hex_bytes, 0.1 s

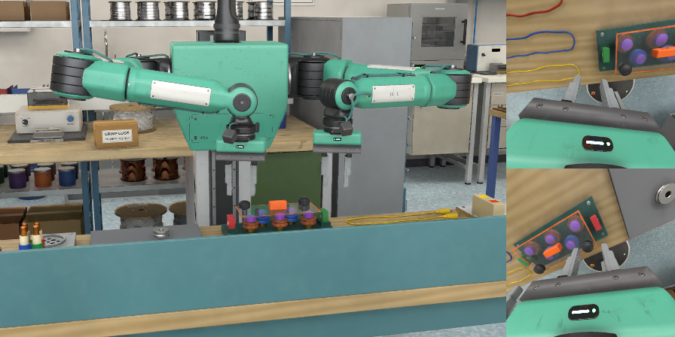R -28 396 1476, -1 100 1, -100 -1 8, 42. L 196 389 1529, -1 100 0, -100 -1 9, 39. Base. Camera 500, 0 23 97, 100 0 0

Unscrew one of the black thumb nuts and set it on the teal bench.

8007F783C8008008009DB800800800800800800A65800800800
